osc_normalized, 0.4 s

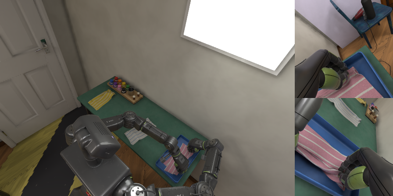R 553 -262 31, 0 1 -100, 0 100 1, 0, tips 17 43 122, 22 57 125, 4 50 125, -12 47 121, -28 50 109. L 384 -270 31, 0 0 -100, -1 100 0, 0, tips 19 -51 120, 22 -63 127, 4 -51 124, -12 -50 121, -28 -52 109. Base. Camera -62 -336 1076, 54 44 -72, 67 -74 5

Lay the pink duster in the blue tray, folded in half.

[-0.003, 0.008, 0.011, 0.000, 0.000, 0.000, 0.75, -0.013, -0.166, 0.043, 0.001, 0.126, 0.024, -0.004, 0.132, 0.024, -0.007, 0.117, 0.010, -0.012, 0.092, 0.004, 0.001, 0.014, 0.012, 0.000, 0.000, 0.000, 0.73, -0.010, 0.181, 0.051, 0.002, -0.124, 0.028, -0.003, -0.109, 0.018, -0.004, -0.091, 0.004, -0.004, -0.087, 0.003, 0.000, 0.000, 0.000]
